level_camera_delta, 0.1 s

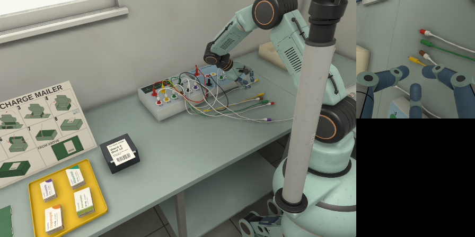R 299 674 1020, 71 70 10, -69 72 -9, 23, tips 0 -19 146, 17 10 146, -17 10 146. Base. Camera 785, -4 65 76, 100 6 0

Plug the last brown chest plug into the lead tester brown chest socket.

R512516501499499500490t500503499i496498499m504498499 B500500500
